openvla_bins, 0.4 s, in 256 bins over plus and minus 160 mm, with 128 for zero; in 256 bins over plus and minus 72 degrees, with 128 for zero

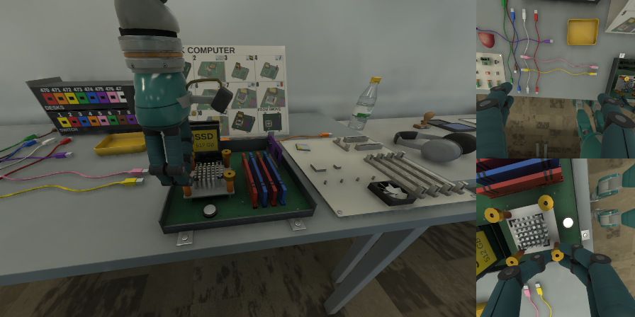R -90 23 260, 0 84 55, -2 55 -84, 8, tips 0 -13 145, 12 12 146, -12 11 147. L -425 -205 175, -1 84 54, 99 -7 12, 126, tips 0 75 145, 12 -74 147, -12 -74 147. Base. Head -8 33. Camera 236, 0 -84 -54

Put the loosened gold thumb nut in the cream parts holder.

127 128 127 128 61 84 0 128 128 128 128 128 128 128 128 128 128 128 128 128 128 128 255 128 128 128 128 128 128 128 128 128 128 128 128 128 128
